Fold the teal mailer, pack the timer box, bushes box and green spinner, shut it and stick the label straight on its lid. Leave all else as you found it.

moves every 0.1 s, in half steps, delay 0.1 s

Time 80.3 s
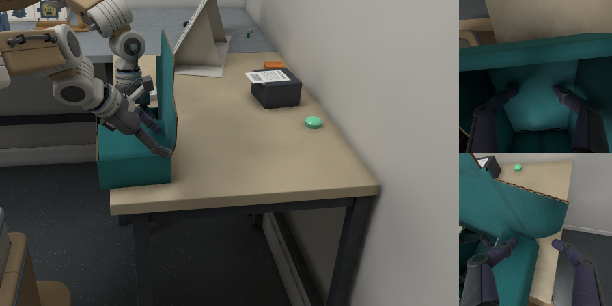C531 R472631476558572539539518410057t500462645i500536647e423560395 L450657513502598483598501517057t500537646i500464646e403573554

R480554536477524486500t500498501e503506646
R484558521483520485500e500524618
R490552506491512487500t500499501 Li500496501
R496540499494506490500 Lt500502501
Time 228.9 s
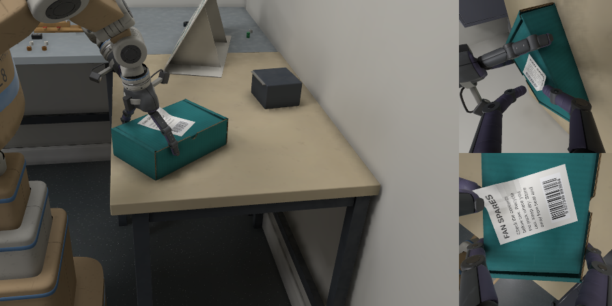C531 R463646502513598516576501435126t500416640i500583640e435548446 L460634525562555444493575566027t500520645i500477647e412568615

L495502495514520483500
L495500495514522485500t500504501
L495500495516522485500t500504501
L497500495516520485500t500504501
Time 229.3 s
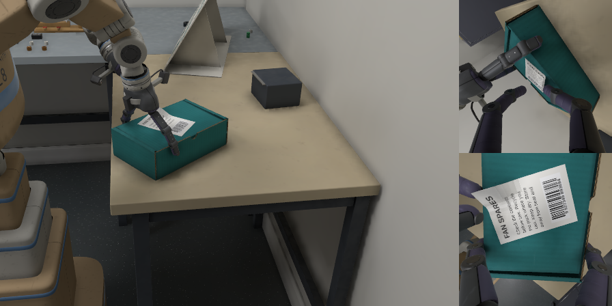C531 R463646502513598516576501435126t500416640i500583640e435548446 L459634524560554441512567574028t500521645i500477647e412570616

L497500495516520485500
Le500500500
L499500498503506497500t500503501
hold
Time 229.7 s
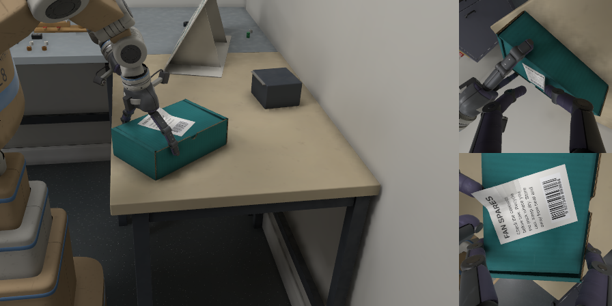C531 R463646502513598516576501435126t500416640i500583640e435548446 L459634524557555439528557577030t500523646i500477647e411569617

hold
L500500498t500503501
Lt500502501
L501498496
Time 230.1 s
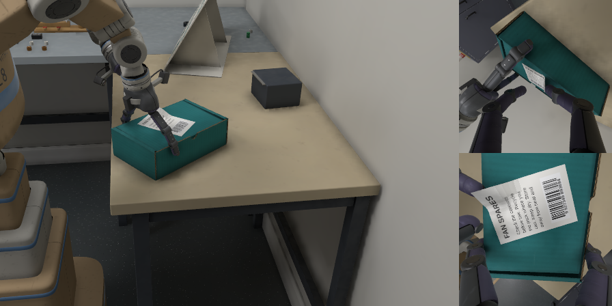C531 R463646502513598516576501435126t500416640i500583640e435548446 L459635524556555438529557577031t500524646i500477647e411570617

hold
L503498497
hold
L503498497
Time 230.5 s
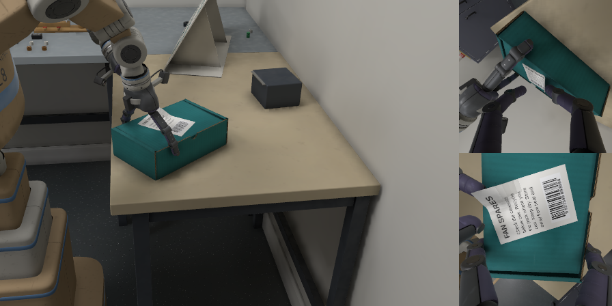C531 R463646502513598516576501435126t500416640i500583640e435548446 L459635523556555438528557577031t500524646i500477647e412570617

L503498497t500501501
Ri500486506 L503498497
L503498497
Lt500499499
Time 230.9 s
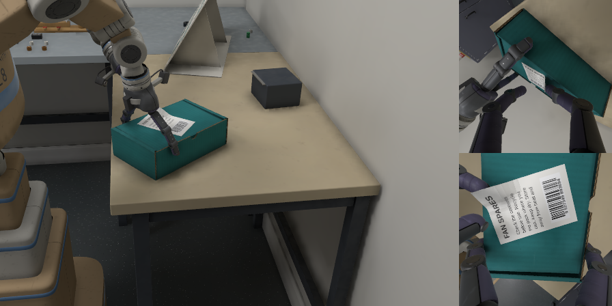C531 R463646502513598516576501435126t500416640i500583640e435548446 L460635523556555438528557577032t500525647i500477647e412570616

hold
Lt500499499
hold
hold
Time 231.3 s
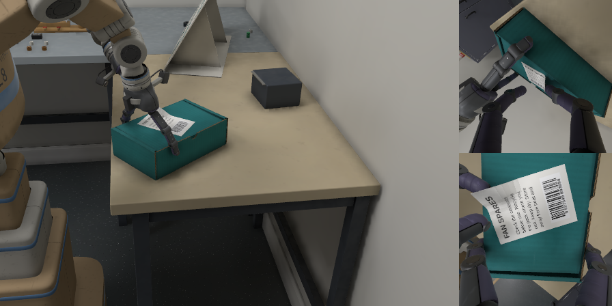C531 R463646502513598516576501435126t500416640i500583640e435548446 L460635523556555438528557577031t500524646i500477647e412570616

L502500499502500499500t500495500i500506499
L504504499
L504506501502500499500i500506500
L502504500t500495500i500505500
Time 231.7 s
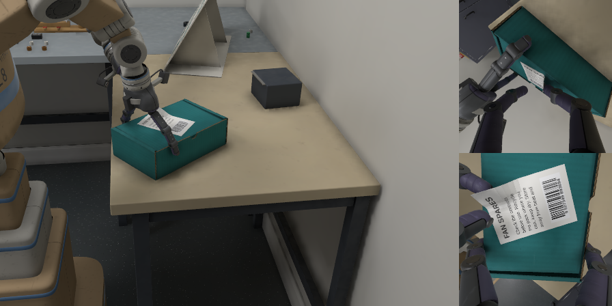C531 R463646502513598516576501435126t500416640i500583640e435548446 L461635523557555439529556577023t500520646i500480646e412570616

L501504502i500504500
L499502504t500495500i500505500
L499502506t500495500i500505500
L499502504t500495500i500505500
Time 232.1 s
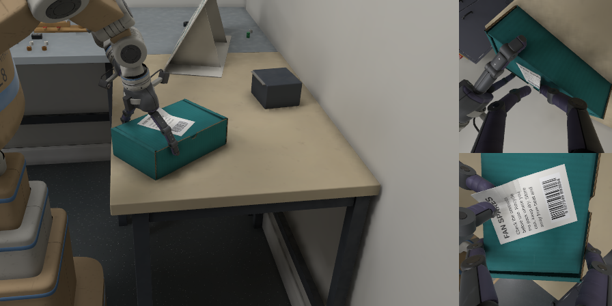C531 R463646502513598516576501435126t500416640i500583640e435548446 L462637524557555439529556578013t500515646i500486647e412571616

L501502504t500495500i500505500
L501500504t500495500i500505500
Lt500495500i500505500
L500498502t500497500i500502500
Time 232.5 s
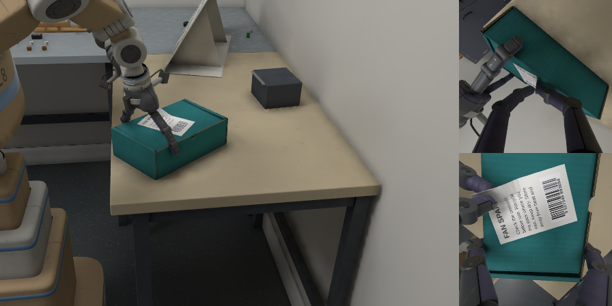C531 R463646502513598516576501435126t500416640i500583640e435548446 L462637525557555439529556578001t500509646i500491647e412572617

Lt500493496i500512494
Lt500486492i500523487
L498498500t500480488i500530481
hold
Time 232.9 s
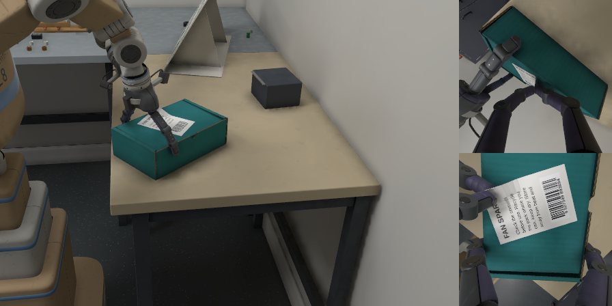C531 R463646502513598516576501435126t500416640i500583641e435548446 L462638525557555439529556578000t500507646i500493646e412573617

hold
L500494500500500508500i500527483e500484492
L502494499498500516500
L502492499498498518500
